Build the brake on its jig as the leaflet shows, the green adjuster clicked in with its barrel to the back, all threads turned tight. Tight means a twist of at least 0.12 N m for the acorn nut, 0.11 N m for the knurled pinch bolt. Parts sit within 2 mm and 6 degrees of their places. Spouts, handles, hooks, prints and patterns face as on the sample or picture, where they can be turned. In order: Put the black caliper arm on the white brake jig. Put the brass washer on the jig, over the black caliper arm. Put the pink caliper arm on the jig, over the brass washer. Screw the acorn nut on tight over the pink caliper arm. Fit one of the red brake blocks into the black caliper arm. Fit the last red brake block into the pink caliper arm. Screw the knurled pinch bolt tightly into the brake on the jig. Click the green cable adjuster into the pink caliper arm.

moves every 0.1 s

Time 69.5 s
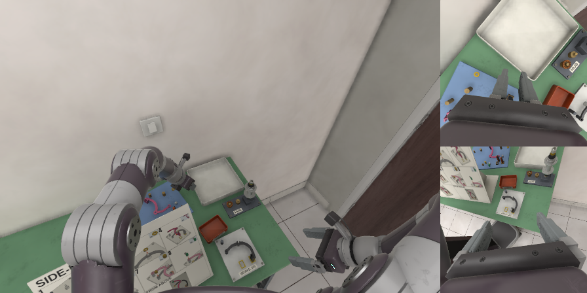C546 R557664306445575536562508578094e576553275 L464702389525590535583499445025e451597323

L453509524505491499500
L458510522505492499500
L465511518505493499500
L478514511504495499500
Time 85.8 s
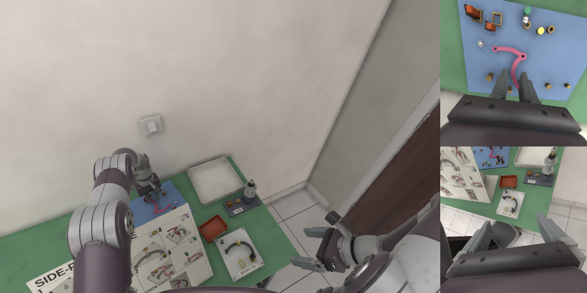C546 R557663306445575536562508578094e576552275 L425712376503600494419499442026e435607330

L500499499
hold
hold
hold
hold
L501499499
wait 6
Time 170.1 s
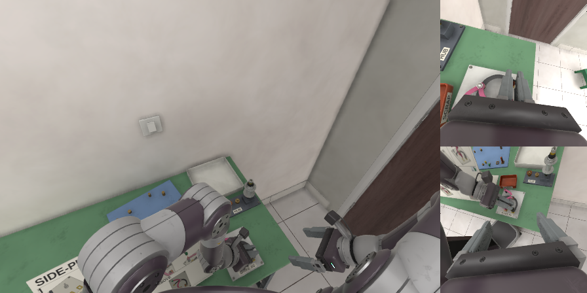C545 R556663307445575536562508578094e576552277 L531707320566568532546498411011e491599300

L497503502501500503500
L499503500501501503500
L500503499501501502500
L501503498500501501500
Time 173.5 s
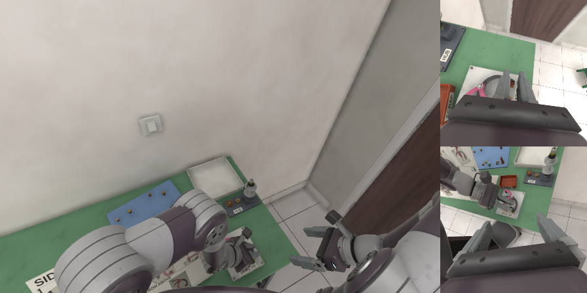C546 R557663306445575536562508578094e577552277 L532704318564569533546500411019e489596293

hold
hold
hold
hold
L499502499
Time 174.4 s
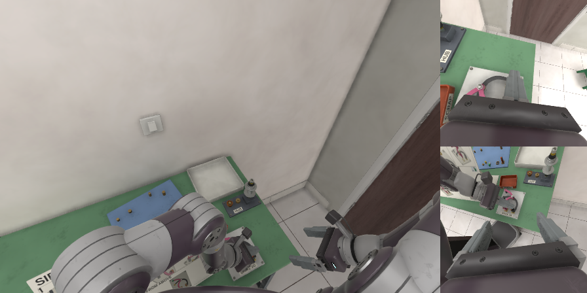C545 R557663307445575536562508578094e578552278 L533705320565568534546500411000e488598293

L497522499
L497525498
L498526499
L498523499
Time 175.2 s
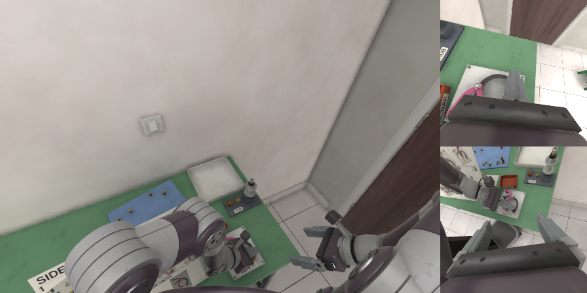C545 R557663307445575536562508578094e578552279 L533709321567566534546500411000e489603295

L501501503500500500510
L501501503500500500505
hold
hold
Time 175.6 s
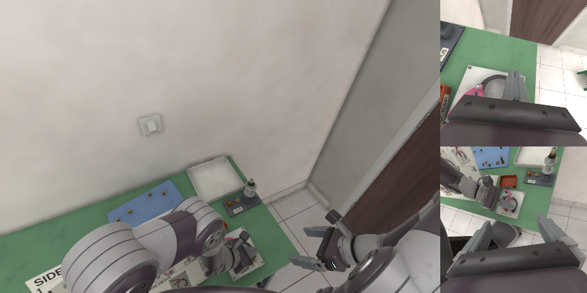C546 R557662306445575536562508578094e577551277 L533709319567566534545500411000e488602293

hold
L501496501
L501488501
L500479502500501501500
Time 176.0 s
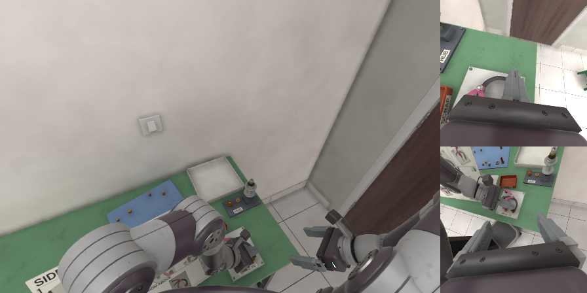C546 R557663306445575536562508578094e577551277 L533706320567566534545500411000e487600293

L499473504500502502507
L497476511500506504500
L495482519500510506506
L492485526500512509500
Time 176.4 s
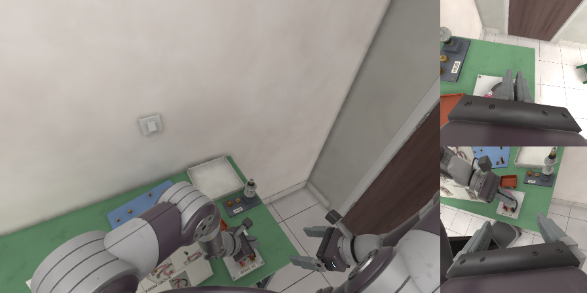C546 R557662307445575536562508578094e577551277 L532697323566569530540503408010e483590295

L490485531500514511505
L487486533502515512500
R499500499 L483488534503515512505
L479490534503515511500
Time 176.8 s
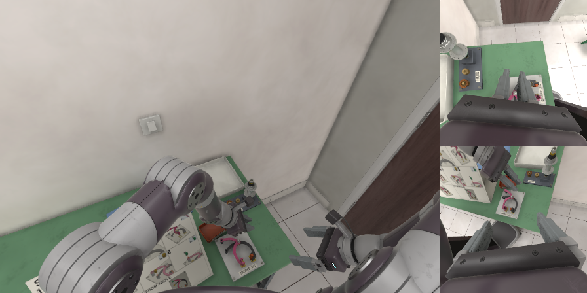C546 R557663306445575536562508578094e577551277 L527691339557580517516510402020e479582304

L475494532503515511504
L471498530503516511500
L466501527503516511500
L461504524502516511500
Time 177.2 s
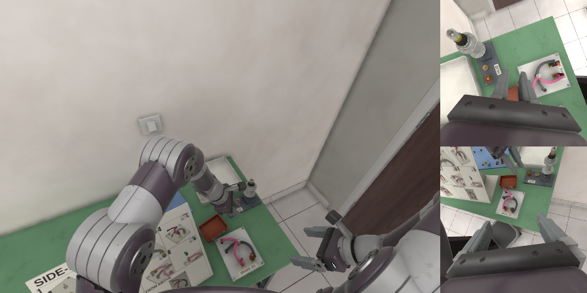C546 R557663306445575536562508578094e577551277 L514690352547588509491514401024e474579315

L458506521502516511500
L454508518502516510500
L450509515501517510500
L448509512501517511500
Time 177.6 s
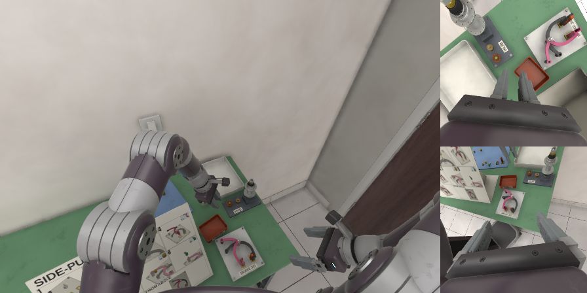C546 R557663306445575536562508578094e577551276 L495693361534594501466513407024e466582322

L447509511501516512500
L446510510501516512500
L447510510501516512500
L451510509501515511500
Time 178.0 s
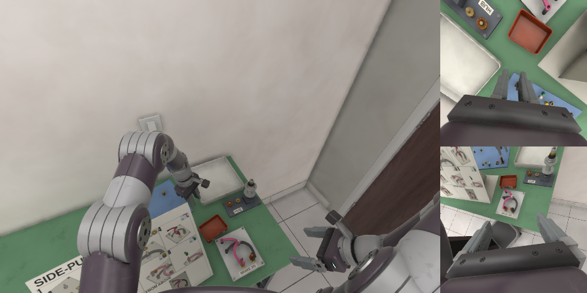C546 R557663306445575536562508578094e578551276 L472698366517598496443507418024e458586327

L457511508500513510500
L471515505500509507500
L485518502501505504500
L495516499
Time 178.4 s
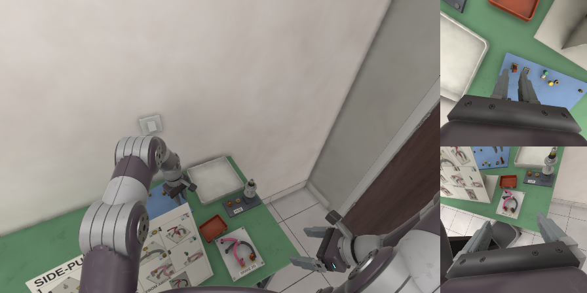C546 R557663306445575536562508578094e578551276 L458704369506600495432501426024e454592329

L499512498
L500508499
L500505499
L500502499
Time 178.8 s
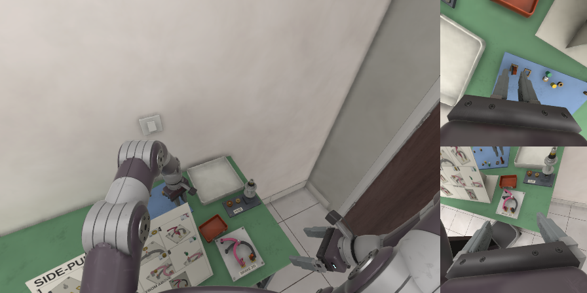C546 R557663306445575536562508578094e578551276 L458709369506600495432500427024e454596330

hold
hold
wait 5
L499502499500501500500
L499506498499502500500
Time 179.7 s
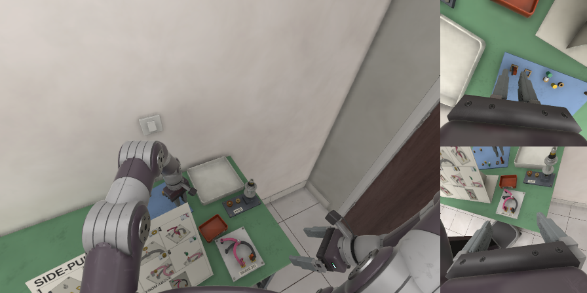C546 R557663306445575536562508578094e578551276 L458709369506600495432500427024e454596330

L499511498499502500500
L499513498500502500500
L499511498
L500507499
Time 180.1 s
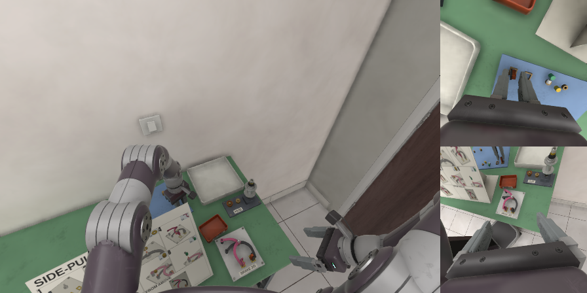C546 R557663306445575536562508578094e578551276 L458714368506600494430499429024e454601331

L500503499
hold
hold
hold
L499500500500500500476
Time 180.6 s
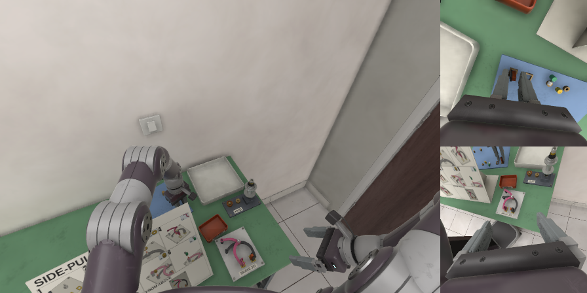C546 R557663306445575536562508578094e578551276 L458715368506600494430500429024e454602332

hold
hold
L500499499
hold
hold
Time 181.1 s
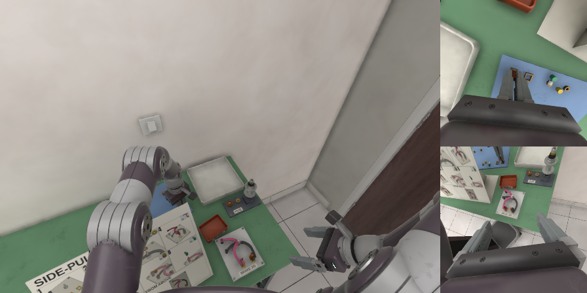C546 R557663306445575536562508578094e578551276 L458716369505600494430500429010e454602332

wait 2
L500493499
L500486499
L500479499500499499500
L502476499500497499500
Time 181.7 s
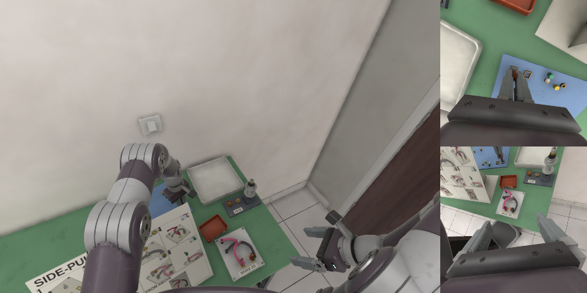C546 R557663306445575536562508578094e578551276 L458710368506600494430500428010e454597331

L506480498500493499500
L510486497499490499500
L514489497499486498500
L518490497500483497500
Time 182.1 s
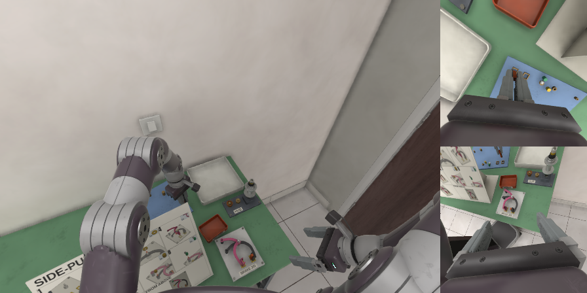C546 R557663306445575536562508578094e578551277 L461704368508600495439501421010e455591329

L520490497500481497500
L521491496499481497500
L522492496500482497500
L523493496500482497500
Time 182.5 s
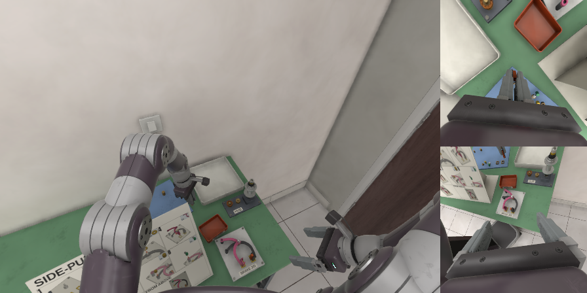C546 R557663306445575536562508578094e578551276 L472700367514599498467502406010e459587327

L524494496500482497500
L524494495500482497500
L525494494501481497500
L525494493501481497500
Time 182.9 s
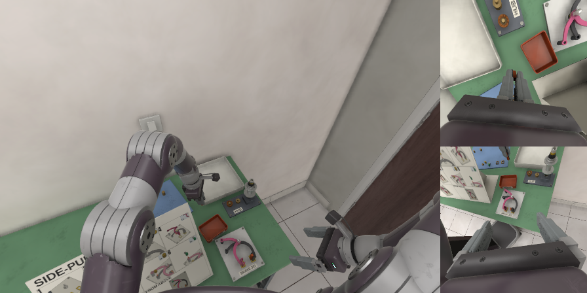C546 R557663306445575536562508578094e578551276 L481698365517598502491503401010e465584324

L524495492501482497500
L524495491501482497500
L523496490501482497500
L522496489501482497500
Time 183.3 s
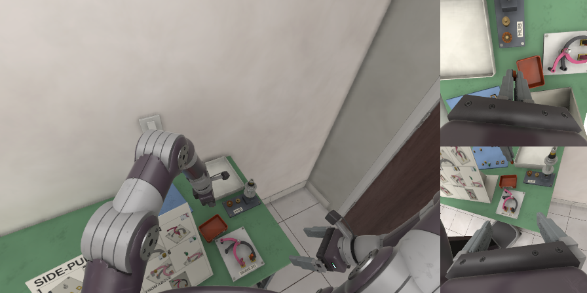C546 R557663306445575536562508578094e577551277 L492696362520598509519505402010e471581321

L520496487500481498500
L519496486500481498500
L518497485500482498500
L516497484500482498500
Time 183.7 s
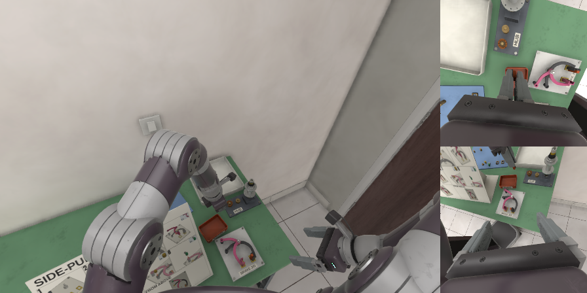C546 R557663306445575536562508578094e577551277 L501695357520597515546504411010e478578317

L514497483499482499500
L513497482498482499500
L512498481498481499500
L511499480498481499500
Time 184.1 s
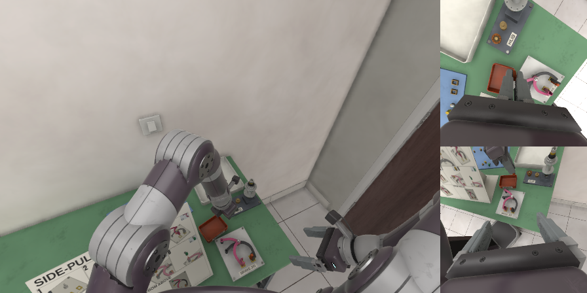C546 R557663306445575536562508578094e577551277 L508694348516597518571501430010e484575313

L509499480498482500500
L508499480498483500500
L507499481498484500500
L506499482498485500500
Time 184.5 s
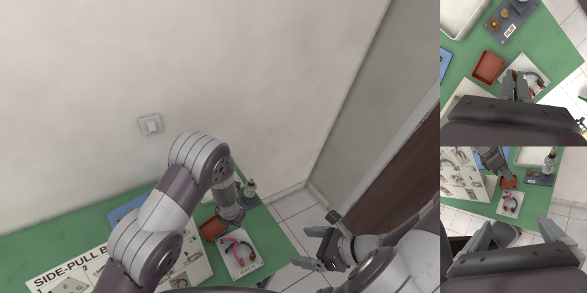C546 R557663306445575536562508578094e577551277 L512694340512597520587499451010e491573310

L505500482497484501500
Re501500501 L506500480496483501500e513499490
L507499481497482501500
L506498475496479500500
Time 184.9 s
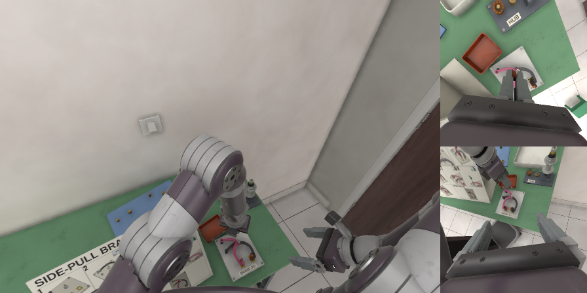C546 R556663306445575536562508578094e577552277 L515695333506598518596499473010e496573306

L506496475497479500500
L505500478497481500500
L505501480497481500500
L505501481497481500500
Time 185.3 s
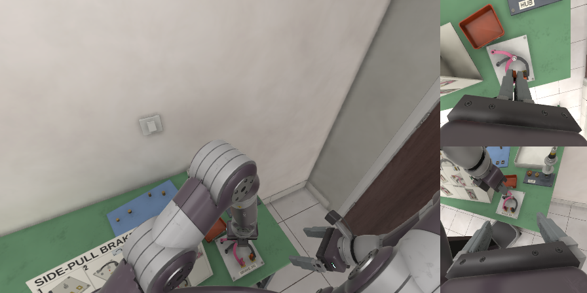C546 R557663306445575536562508578094e577552277 L518694324501599515600498503010e501572301

L505501482497482500500
L504501482497482500500
L504501483497483500500
L503503486497486500500
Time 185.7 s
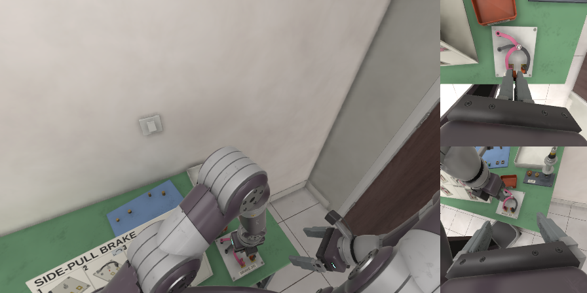C546 R556663306445575536562508578094e577552277 L520695316498599511595499530010e504572297

L502508490498489500500
L501516493499493500500
L500519496
L499515499
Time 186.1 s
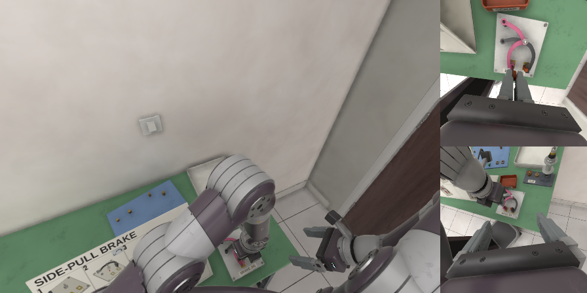C546 R556663306445575536562508578094e577552277 L521701313496600508592500540010e508577297

L499510500
L499506499
L499503499
L499501499500499500500
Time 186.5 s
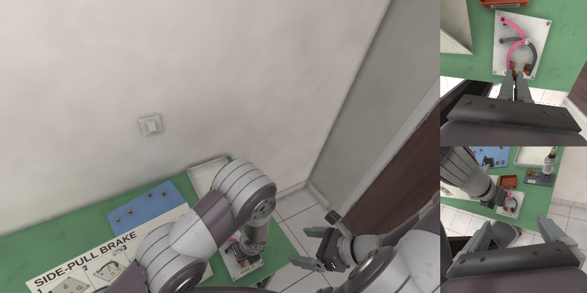C546 R556663306445575536562508578094e577552277 L521704313496600508592500540010e509580298

hold
hold
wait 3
L499500500
L499502500500500499500
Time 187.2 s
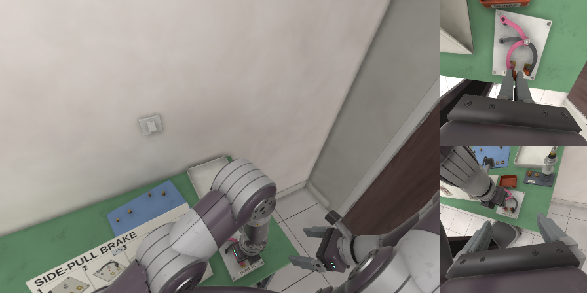C546 R556663306445575536562508578094e577552277 L521705314496600508591500541010e509580299

L499503500
L499504500500499498500
L500505500
L500505500
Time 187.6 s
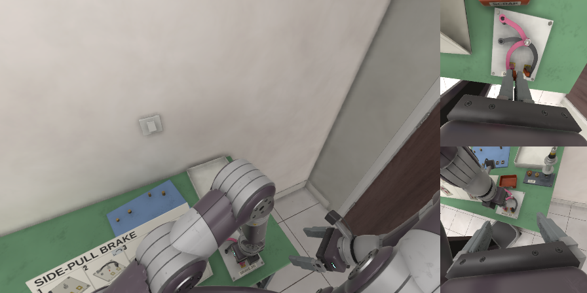C546 R556663306445575536562508578094e577552277 L521707314498600508591499542010e509582300

L499505499
L499505499
L499507499
L499509499
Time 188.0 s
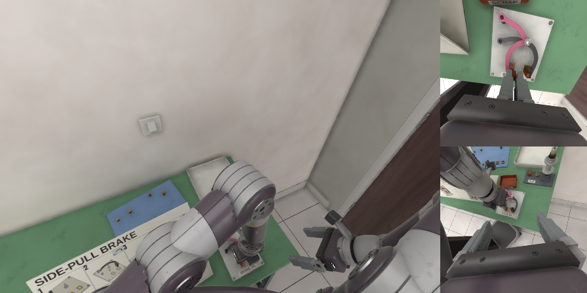C546 R557663306445575536562508578094e578552277 L522708314498600508591498542010e510583300

L499510499
L499499500
hold
hold
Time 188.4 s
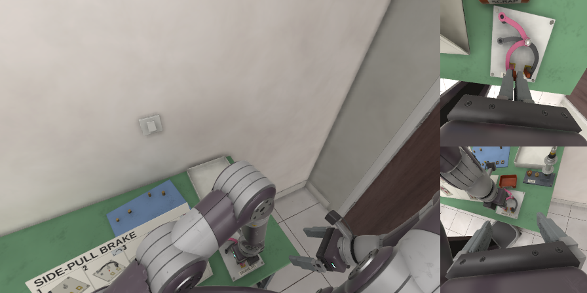C546 R556663306445575536562508578094e577552277 L521708313498600507591499542010e510583300

hold
hold
hold
L499499500
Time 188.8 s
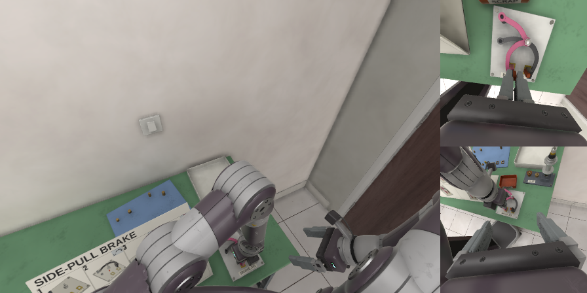C546 R556663306445575536562508578094e577552277 L521709314498600507591498542010e510584300

L499501499
L499505499
L499509499
L499511500
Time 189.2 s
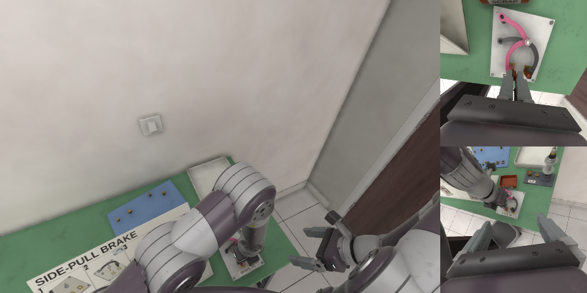C546 R557663307445575536562508578094e578552278 L522709314498600508591498542010e510584300

L499513500
hold
hold
hold
L499503500
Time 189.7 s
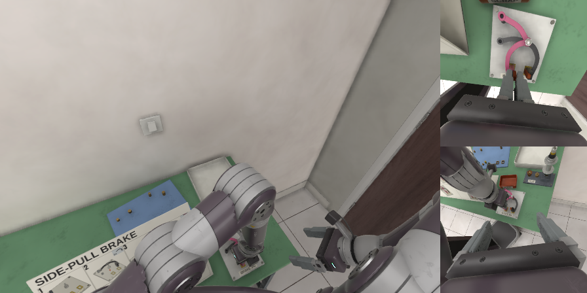C546 R557663307445575536562508578094e578552278 L522710314498600508591498542010e510585301

L499498500499500500510
L499497500499500500509
hold
L498499498
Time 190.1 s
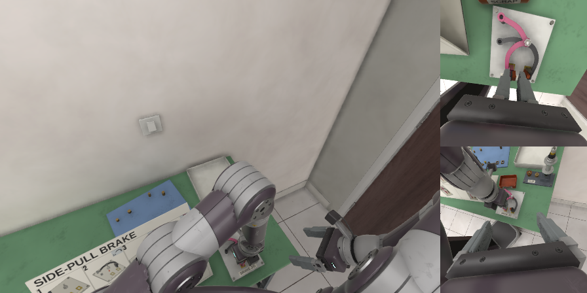C546 R556663306445575536562508578094e577551277 L521709314498600507591499542019e510584300

hold
L498495499
L498491499
L497490499
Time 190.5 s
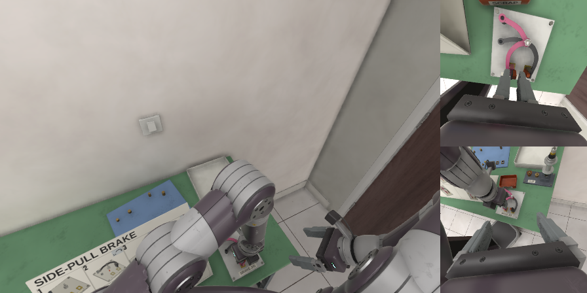C546 R556663306445575536562508578094e577552277 L521707314498600507591499542019e509582300

L497491498
L498494499
hold
hold
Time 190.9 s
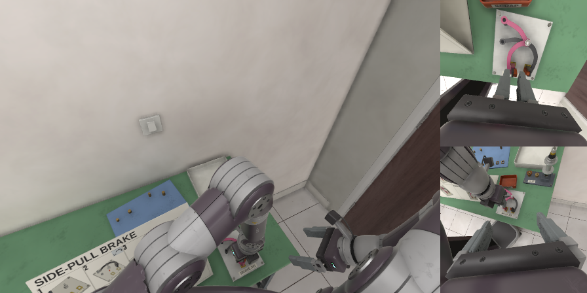C546 R556663306445575536562508578094e577552277 L521705314498600507591499542019e508580299

L499500499500500500481
hold
hold
hold
hold
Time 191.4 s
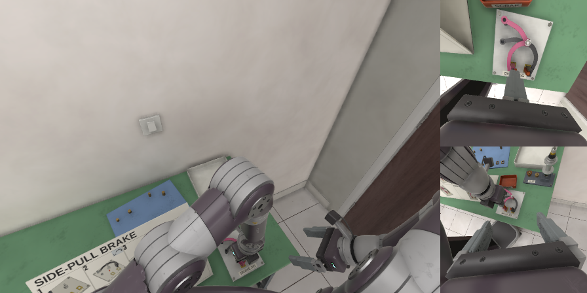C546 R556663306445575536562508578094e577552277 L521705314498600507591499542000e508580299

L499502499
L499505499
L499507499
L499509499
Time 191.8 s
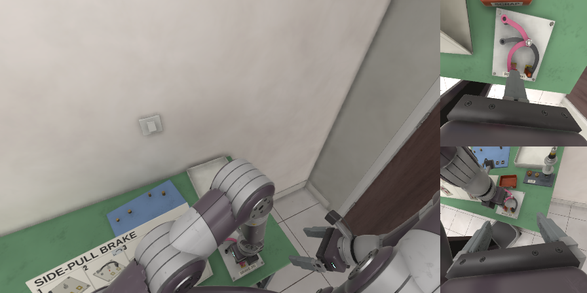C546 R556663306445575536562508578094e577552277 L520707314498600507591499542000e509582300

L499511500
L498515500
L498518500
L497519500
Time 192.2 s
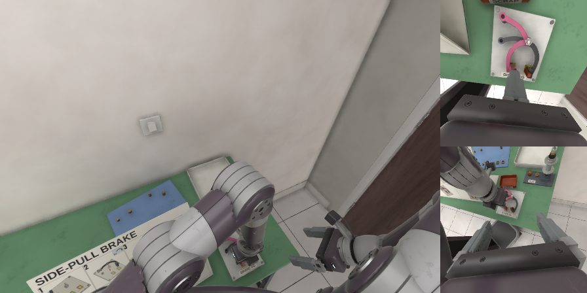C545 R557663307445575536562508578094e578552278 L521709314499600508591498542000e509584301

L497520500
L497522500
L497522500
L500501502500500500510
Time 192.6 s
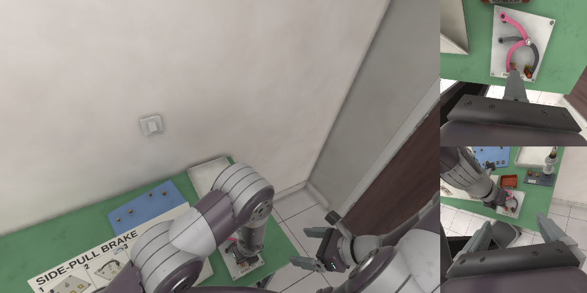C545 R557663307445575536562508578094e578552279 L521709315500600509591497542000e510584301

L500500502500500500505
hold
hold
hold
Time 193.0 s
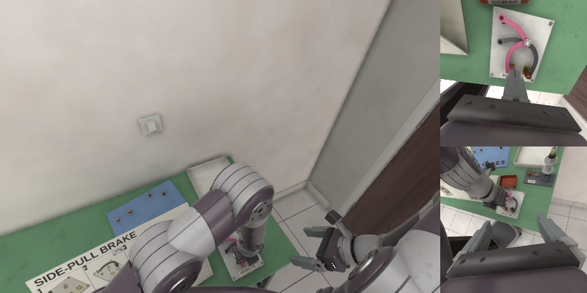C546 R557663306445575536562508578094e577551277 L521708314500600509591497542000e509583299

L499498500
L498497501500500501500
L495497502501500503500
L493497504503500504500
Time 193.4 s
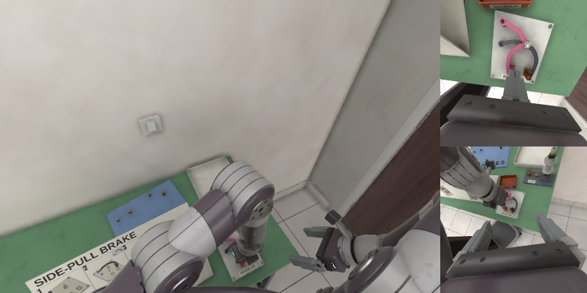C546 R556663306445575536562508578094e577551277 L520708315497599510591499542000e509583299

L494498503503500503500
L496498502502500502500
R499500499 L497499501
hold
